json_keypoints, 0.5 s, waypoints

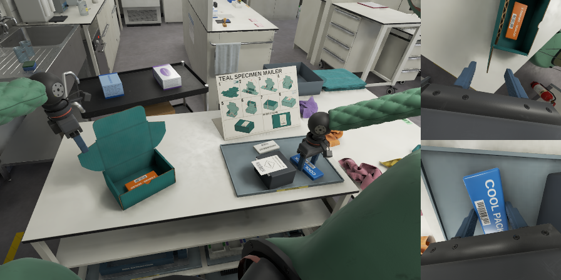R 601 -449 26, 0 0 -100, -7 100 0, 58. L 804 357 233, 4 -15 -99, -96 -27 0, 60. Base. Camera 43 235 774, 72 -32 -62, -39 -92 2
{"right": {"points": [601.9, -448.5, 145.6, 604.2, -487.6, 25.6, 598.4, -410.1, 25.5]}, "left": {"points": [799.0, 375.2, 351.1, 765.7, 346.8, 232.5, 842.4, 368.2, 232.6]}, "base": [0.0, 0.0, 0.000]}

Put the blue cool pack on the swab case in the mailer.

{"right": {"points": [601.3, -447.6, 169.0, 604.2, -485.0, 49.2, 598.8, -411.5, 48.8]}, "left": {"points": [799.2, 375.0, 351.1, 765.8, 346.7, 232.5, 842.4, 368.1, 232.6]}, "base": [-0.1, 0.0, 0.000]}
